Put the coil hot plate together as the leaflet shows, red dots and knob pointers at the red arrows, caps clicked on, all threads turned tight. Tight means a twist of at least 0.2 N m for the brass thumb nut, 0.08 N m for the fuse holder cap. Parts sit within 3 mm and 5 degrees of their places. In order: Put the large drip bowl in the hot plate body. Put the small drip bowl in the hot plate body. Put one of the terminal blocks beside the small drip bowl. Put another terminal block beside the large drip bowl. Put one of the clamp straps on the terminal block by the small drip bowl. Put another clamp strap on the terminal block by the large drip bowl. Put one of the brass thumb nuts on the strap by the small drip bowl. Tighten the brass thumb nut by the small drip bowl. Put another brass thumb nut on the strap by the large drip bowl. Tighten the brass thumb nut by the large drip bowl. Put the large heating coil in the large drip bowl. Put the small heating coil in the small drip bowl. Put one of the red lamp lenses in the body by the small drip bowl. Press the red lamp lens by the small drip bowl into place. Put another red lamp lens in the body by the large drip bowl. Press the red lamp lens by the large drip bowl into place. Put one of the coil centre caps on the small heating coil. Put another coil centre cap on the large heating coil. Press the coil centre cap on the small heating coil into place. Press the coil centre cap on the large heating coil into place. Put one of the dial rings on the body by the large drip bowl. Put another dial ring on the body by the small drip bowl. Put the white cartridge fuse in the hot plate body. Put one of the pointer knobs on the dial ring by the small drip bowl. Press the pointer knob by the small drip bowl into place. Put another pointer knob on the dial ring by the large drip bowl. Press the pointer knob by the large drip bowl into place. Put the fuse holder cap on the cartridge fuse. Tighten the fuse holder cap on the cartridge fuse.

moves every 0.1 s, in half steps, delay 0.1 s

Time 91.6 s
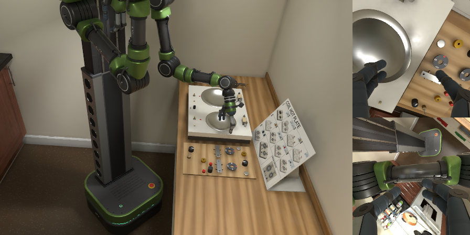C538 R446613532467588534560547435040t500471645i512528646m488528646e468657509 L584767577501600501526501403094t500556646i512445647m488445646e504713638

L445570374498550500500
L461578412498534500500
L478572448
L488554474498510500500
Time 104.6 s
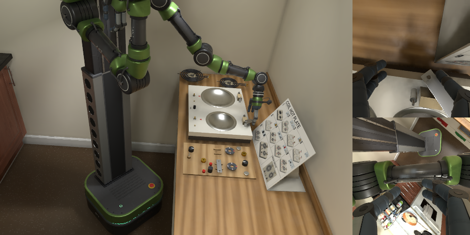C538 R446613532467588534560547435040t500471645i512528646m488528646e467657509 L630776615500599510496510401094t500556646i512445647m488445647e548693638

L484490526
L484488526
L484490526
L486492522
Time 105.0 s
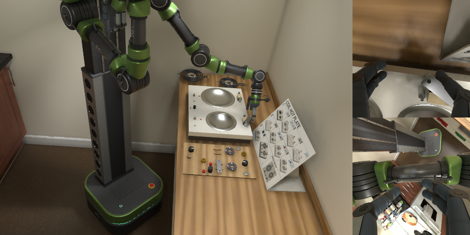C538 R446613532467588534560547435040t500471645i512528646m488528646e467657509 L628775619500599510496510401094t500556646i512445647m488445647e545696640

L488492516
L492488510
L496480502
L500468498
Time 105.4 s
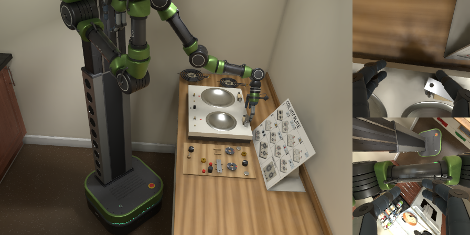C538 R446613532467588534560547435040t500471645i512528646m488528646e467657509 L627774621500599510497510401094t500556646i512445647m488445647e543697641

L502456494
L498448486
L492448476500502500500
L480458460496512500500
